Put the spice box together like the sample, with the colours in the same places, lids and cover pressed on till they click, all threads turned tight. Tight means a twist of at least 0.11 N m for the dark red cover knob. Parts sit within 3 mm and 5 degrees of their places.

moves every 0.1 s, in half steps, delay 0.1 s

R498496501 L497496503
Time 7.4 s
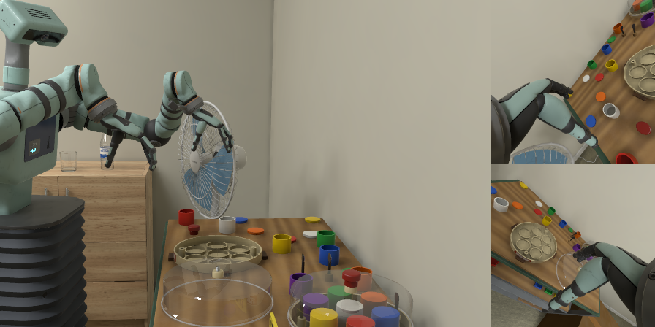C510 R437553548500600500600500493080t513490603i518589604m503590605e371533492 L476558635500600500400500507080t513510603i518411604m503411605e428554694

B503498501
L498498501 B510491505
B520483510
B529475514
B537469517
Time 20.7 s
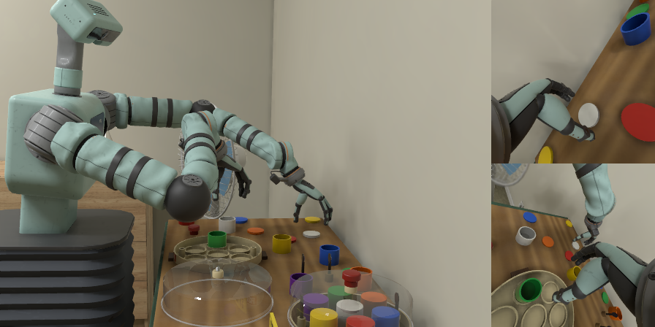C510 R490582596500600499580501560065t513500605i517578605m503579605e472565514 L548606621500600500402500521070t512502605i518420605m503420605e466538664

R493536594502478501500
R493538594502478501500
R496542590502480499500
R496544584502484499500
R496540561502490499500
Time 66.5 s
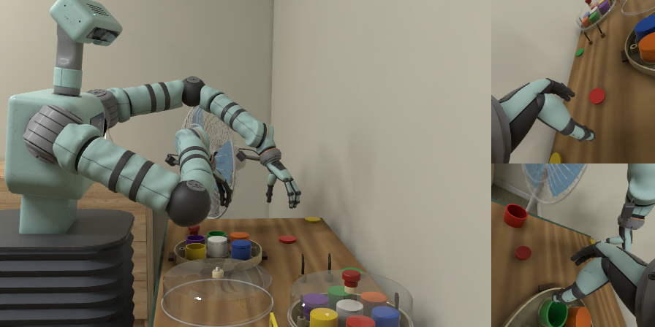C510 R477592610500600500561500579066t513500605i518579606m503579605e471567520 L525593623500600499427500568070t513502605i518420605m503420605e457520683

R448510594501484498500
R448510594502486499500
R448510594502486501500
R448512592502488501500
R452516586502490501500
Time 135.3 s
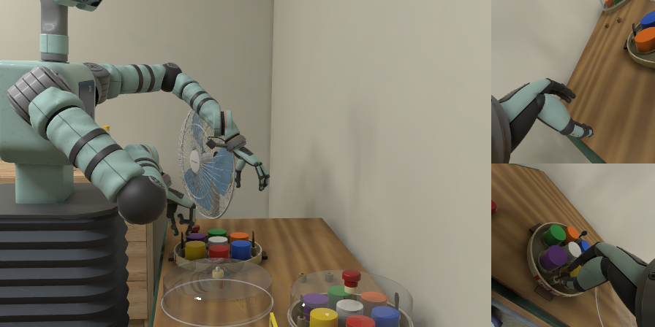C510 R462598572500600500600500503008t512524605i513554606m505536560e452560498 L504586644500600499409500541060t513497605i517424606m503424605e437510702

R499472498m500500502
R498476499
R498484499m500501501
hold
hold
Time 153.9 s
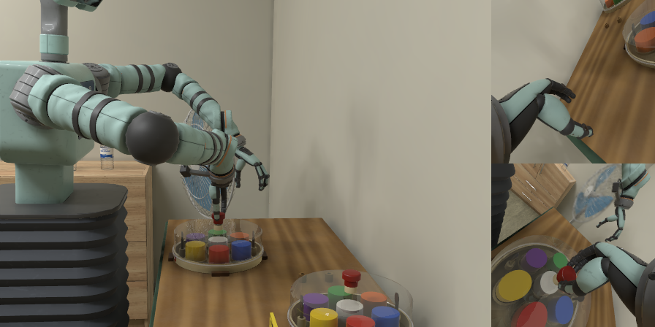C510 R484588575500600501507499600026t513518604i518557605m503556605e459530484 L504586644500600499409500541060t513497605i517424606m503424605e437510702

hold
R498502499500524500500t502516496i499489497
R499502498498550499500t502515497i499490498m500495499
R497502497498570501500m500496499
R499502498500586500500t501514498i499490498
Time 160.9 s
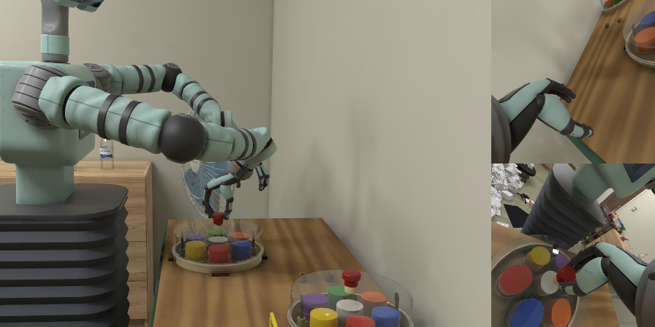C510 R484589575500600500420500560027t512517604i518557606m504556605e467533500 L504586644500600499409500541060t513497605i517424606m503424605e436510702

R499498498500600500500
R499500498502600501500
R499500498502598501500
R499500498500598500500
R497500497500598500500
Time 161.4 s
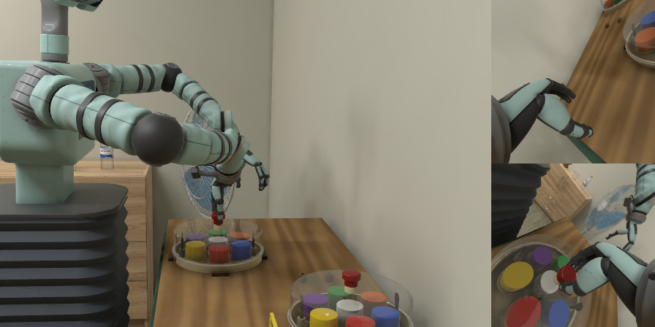C510 R484589575500600500493500600026t511517605i518557606m504556605e460530486 L504586644500600499409500541060t513497605i517424606m503424605e436510702

R496500499500598500500
R496500499500598500500
R499500498501600498500
R499500498499600498500t504511497i499491497m500495498
R496500499498600499500
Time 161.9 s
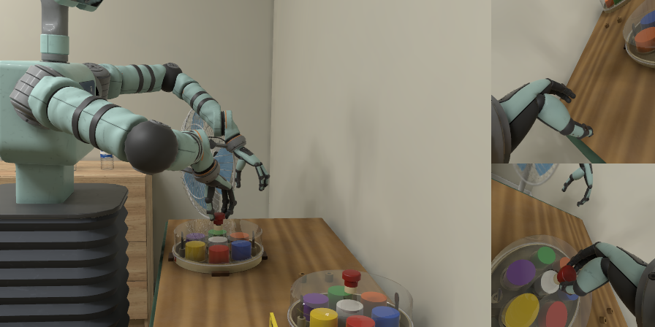C510 R485589574499600500582501557027t511518605i518558606m504557605e460538488 L504586644500600500409500541060t513497605i517424606m503424605e437510702

R498500499498600499500
R498500499499596498500
R496498499497582497500
R496498499496564499500
R498498501498534499500
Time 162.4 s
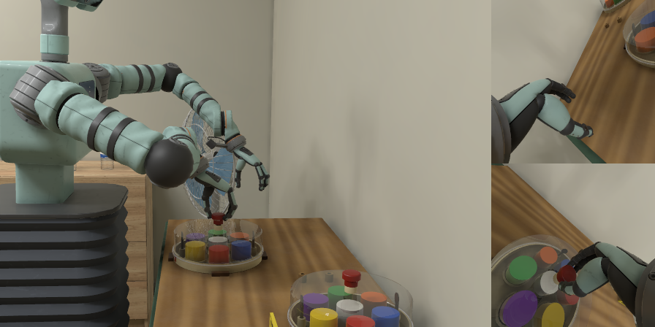C510 R485589574500600500597500474026t513517604i518557605m503556605e465543506 L504586644500600500409500541060t513497605i517424606m503424605e437510702

R498498501498510499500
R496498499498502499500
hold
hold
R498496499500496500500t501509499i499493499m500497500
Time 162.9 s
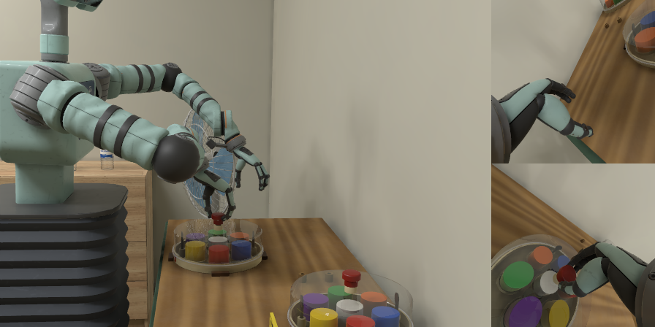C510 R485589574500600500594500465026t513517604i518557605m503556605e466543508 L504586644500600499409500541060t513497605i517424606m503424605e437510702

R498496499500492500500t500503500i500498500m500499500
R498496499500490500500t500499500i500501500m500501500
R498496499500484500500t500499500i500501500
R498498501500464500500t500498500i500502500m500502500
R498498501500438500500t500498500i500502500m500503500
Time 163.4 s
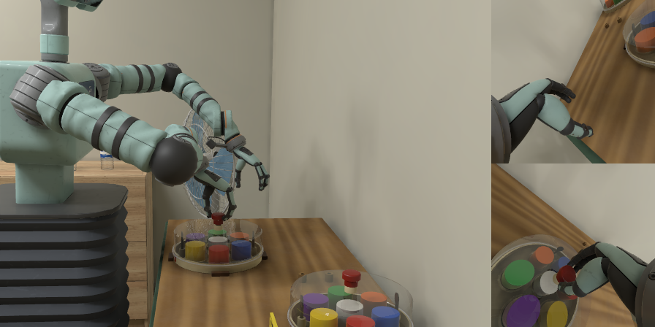C510 R485589574500600500597500477030t513516604i518559605m503557605e464545504 L504586644500600499409500541060t513497605i517424606m503424605e437510702

R496498499500416500500t500495500i500507500m500508500e476488429
R496498499502400501500t500496500m500509500
R498496499502394501500t500498500m500507500
R499496498500392500500m500503500
R496498499502392501500
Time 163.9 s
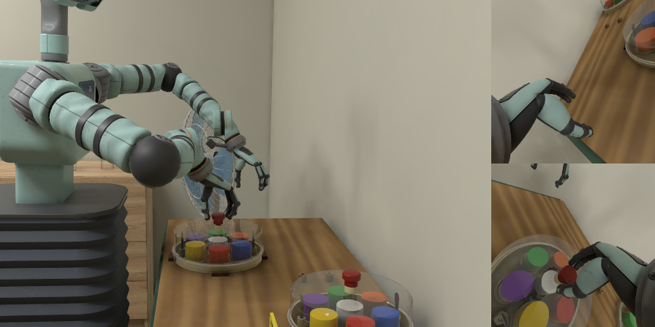C510 R484589575500600499580501560042t513512604i518566606m503567605e458537486 L504586644500600499409500541060t513497605i517424606m503424605e437510702

R498498501502392501500
R500496500502396501500
R500494500501400502500
R498494499501398502500
R498496501502394501500
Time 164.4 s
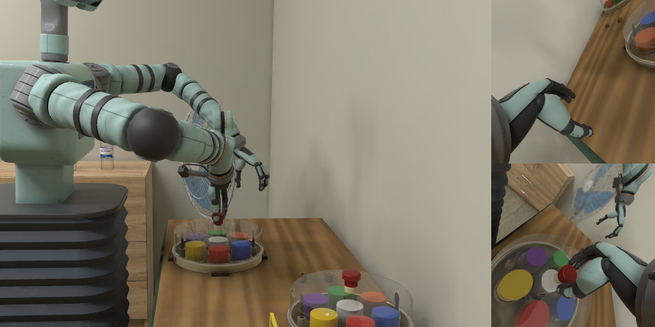C510 R484589574501600499492501600042t513512604i518566606m503567605e462529488 L504586644500600500409500541060t513497605i517424606m503424605e437510702

R496496501502392501500
R496496499499392502500
R496496499500392500500
R496496499500392500500
R496496499498406499500
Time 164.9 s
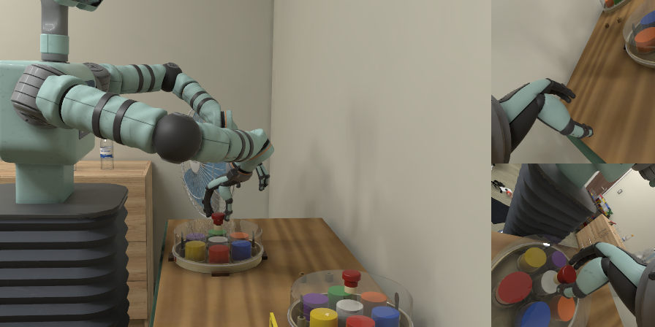C510 R484589575500600502416499554042t513512604i518566606m503567605e468532503 L504586644500600500409500541060t513497605i517424606m503424605e437510702

R496498499499424498500
R499498498499454498500
hold
R497496497498498499500
hold
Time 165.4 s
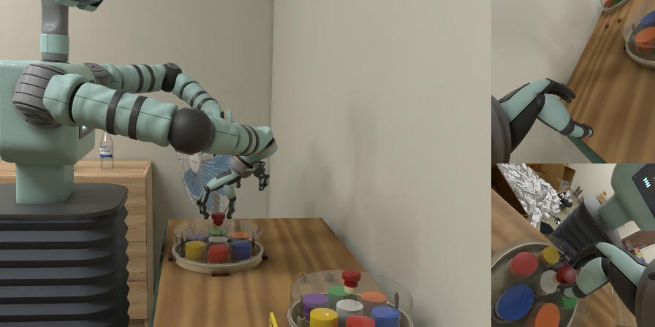C510 R484589575499600501400499499042t513512604i518566606m503567605e472530516 L504586644500600499409500541060t513497605i517424606m503424605e436510702

R499498498t500503500i500498500m500498500
Rt500506500i500495500m500495500
Ri500495500
Ri500494500m500495500
Rt500499500i500494500m500495500
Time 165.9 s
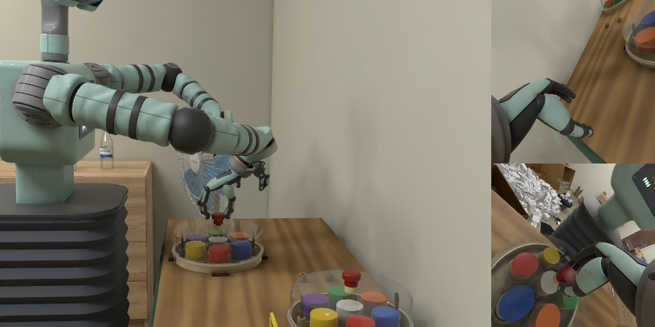C510 R484589575499600501400499499034t513516604i518562606m503562605e472530517 L504586644500600499409500541060t513497605i517424606m503424605e437510702

Ri500494500m500495500
Ri500494500m500495500
Ri500499500m500495500
Rm500495500
Rm500495500
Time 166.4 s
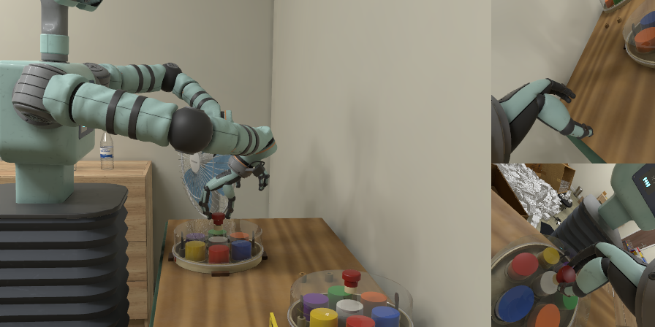C510 R483589575500600501400500500030t513514604i518558606m503556605e472530517 L504586644500600499409500541060t513497605i517424606m503424605e437510702

Rt500504500i500494499m500499500
Rt501508499i500492498m501498499
R499498498500502500500t501512498i500489497m501497498
R499498498500522500500
R499498498500548500500i499491498
R499498498500572500500
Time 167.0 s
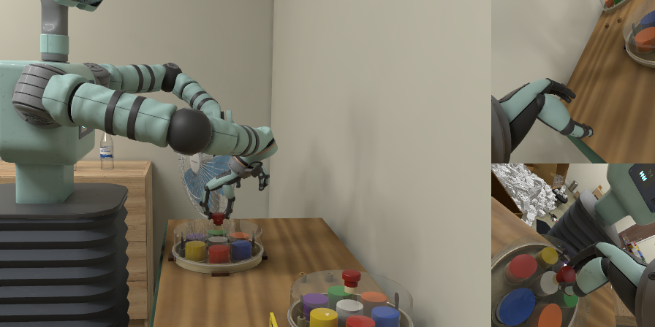C510 R483589575499600500401499512027t512516604i518556606m504555605e471530515 L504586644500600499409500541060t513497605i517424606m503424605e437510702

R499498498500590500500e480506428
R499498498501598498500
R501498498500600500500
R501498498502600501500
R499500498502600501500
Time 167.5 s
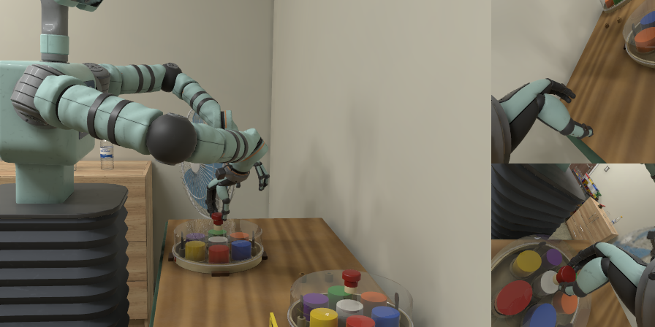C510 R484589575500600500454500589027t512516604i518556606m504555605e464531493 L504586644500600499409500541060t513497605i517424606m503424605e436510702

R499500496500600500500
R499498496500598500500
R497500497500598500500t503510498
R497500497500598500500
R497500497501600498500
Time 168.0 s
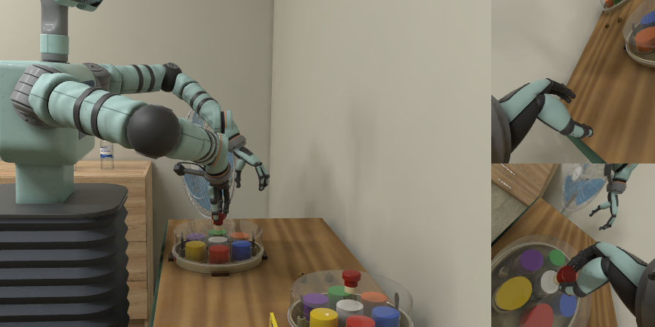C510 R485589575499600499545501590027t512517604i518557606m504556605e459528484 L504586644500600499409500541060t513497605i517424606m503424605e437510702

R497500497501600498500
R496498499502600499500
R496500499501600498500
R496500499498600499500
R496500499498598499500
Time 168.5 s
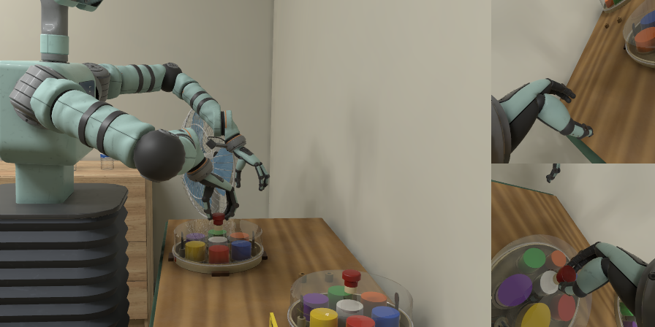C510 R485589574499600500597500524027t512517604i518557606m504556605e461538491 L504586644500600500409500541060t513497605i517424606m503424605e437510702

R496500501498584499500e525512575
R496498501498566499500
R496498501499538498500t504510499i500490497m500496499
hold
hold
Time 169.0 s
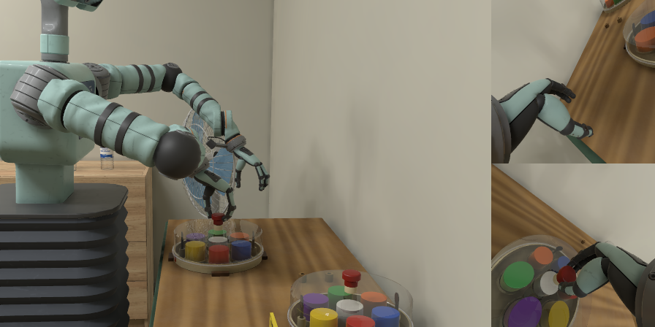C510 R485589574501600500594499466027t512516604i518556606m504555605e467541508 L504586644500600499409500541060t513497605i517424606m503424605e437510702

hold
hold
hold
hold
hold
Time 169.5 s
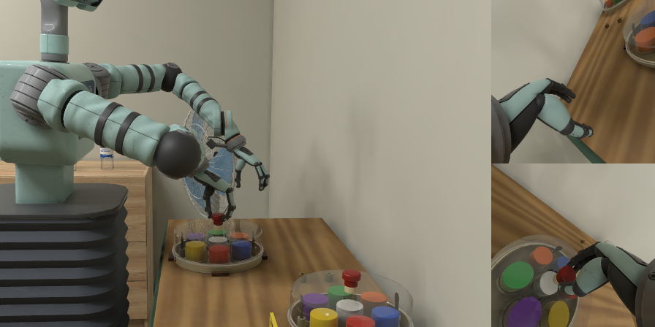C510 R485589574501600500594499466027t513516604i518556606m504555605e467541508 L504586644500600500409500541060t513497605i517424606m503424605e437510702

R498496499
hold
R498498501
Rt503511498m500498499
Rt502510498i499492498
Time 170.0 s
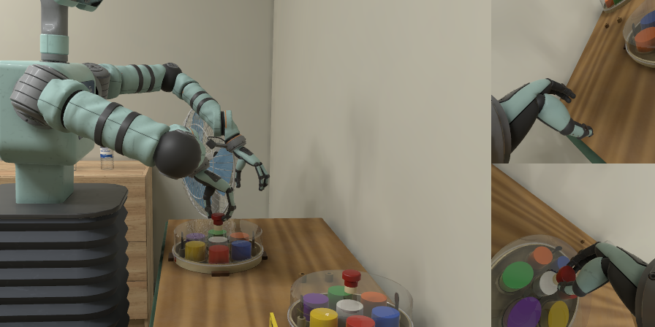C510 R485589574500600500594500466027t513516605i518556606m504555605e467540508 L504586644500600499409500541060t513497605i517424606m503424605e437510702

R496498501500498500500t501505499i500496499m500499499
R495498503500496500500t500499500i500501500m501500500
R495498503500492500500m500501500
R498496501500488500500t500498500i500501500m500501500
R498498501500468500500t500497500i500501500m500502500
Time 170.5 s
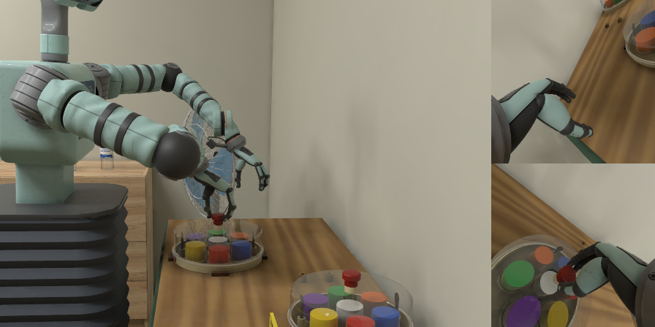C510 R485589574500600500596500472030t513515604i518558606m504557605e466541506 L504586644500600499409500541060t513497605i517424606m503424605e437510702

R496498501500444500500t500495500i500503500m500504500
R496498499502420501500t500495500i500510499m500511500
R498498499502402501500t500498500i500508499m500511499
R498496499500394500500t500501500i500505500m500506500
R496498499500392500500e483450441
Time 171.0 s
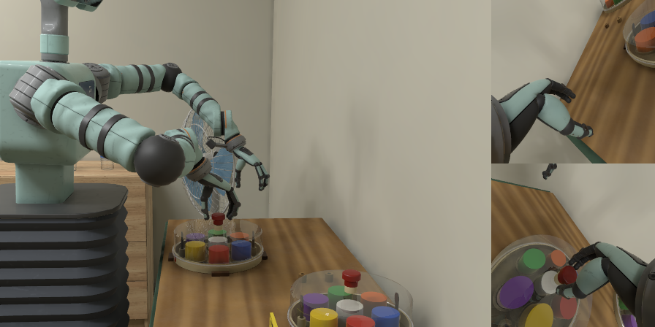C510 R484589575500600499592501538044t513510604i518567605m504567605e461541493 L504586644500600499409500541060t513497605i517424606m503424605e437510702

R496498499502394501500
R498496499502396501500m500499500
R500496500502400501500
R500496500501404502500
R500494500501402502500
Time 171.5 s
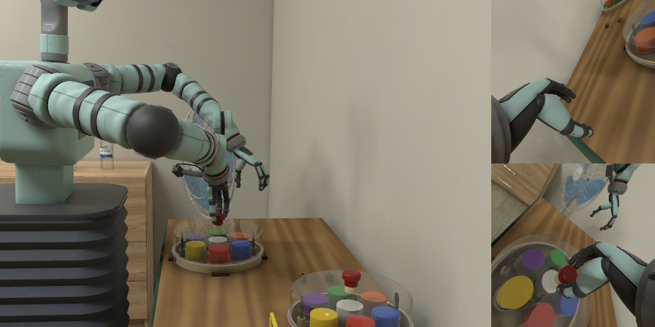C510 R484589575501600499509501600042t513512604i518567606m504567605e461525485 L504586644500600500409500541060t513497605i517424606m503424605e437510702

R498494499502396501500
R496496501502392501500
R496496501499392502500
R496496501500392500500
R496496499500392500500
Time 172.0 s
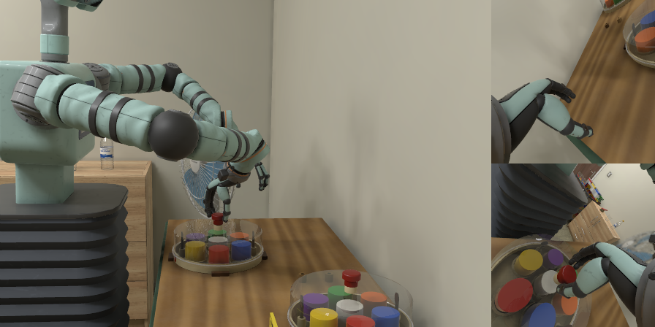C510 R484589575500600501420499560042t513512604i518567606m504567605e468530501 L504586644500600500409500541060t513497605i517424606m503424605e437510702

R496498499498400499500
R497498497498412499500
R497496497498436499500
R499496498499470498500
R499498498499492498500
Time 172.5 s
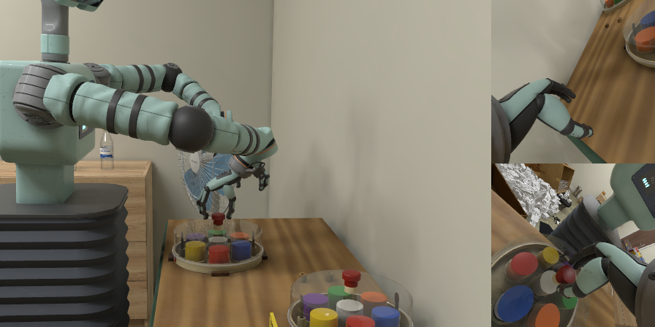C510 R484589575499600501400499498042t513512604i518567606m504567605e472529516 L504586644500600499409500541060t513497605i517424606m503424605e437510702

hold
hold
Rt500505500i500494500m500495500
hold
Ri500494500m500495500
